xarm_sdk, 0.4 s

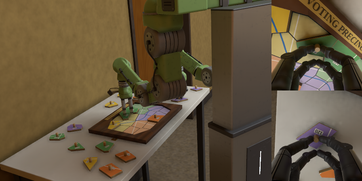R 564 -221 24, 0 0 -100, 68 74 0, 8, tips 18 -13 147, 18 11 147, -18 6 146, -18 -6 146. L 535 141 36, 2 -3 -100, 90 -43 4, 8, tips 18 13 147, 18 -11 146, -18 -6 146, -18 5 146. Base. Camera -784 803 657, 83 -45 -32, -51 -86 -10
right.set_servo_cartesian([563.5, -221.0, 24.0, 180.0, 0.1, 137.4])
right.set_gripper_position(55)
right.move_thumb(18.5, -12.8, 146.6)
right.move_index(18.4, 11.3, 146.7)
right.move_middle(-18.4, 6.1, 145.7)
right.move_ring(-18.4, -6.2, 145.7)
left.set_servo_cartesian([535.1, 141.3, 36.2, 178.0, 1.0, 64.8])
left.set_gripper_position(51)
left.move_thumb(18.4, 12.7, 146.6)
left.move_index(18.4, -10.9, 146.3)
left.move_middle(-18.4, -6.4, 146.0)
left.move_ring(-18.4, 5.4, 145.9)
base.move(0.0, 0.0, 0.0)

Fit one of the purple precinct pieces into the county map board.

right.set_servo_cartesian([563.3, -220.6, 28.7, 180.0, 0.1, 137.4])
right.set_gripper_position(0)
right.move_thumb(18.4, -6.3, 144.2)
right.move_index(18.4, -0.5, 142.2)
right.move_middle(-18.4, -0.3, 142.5)
right.move_ring(-18.4, 1.3, 142.0)
left.set_servo_cartesian([535.2, 141.3, 36.1, 177.9, 1.1, 64.7])
left.set_gripper_position(74)
left.move_thumb(18.4, 14.8, 146.7)
left.move_index(18.4, -13.0, 146.5)
left.move_middle(-18.4, -8.5, 146.1)
left.move_ring(-18.4, 7.6, 146.1)
base.move(0.1, 0.2, 0.0)
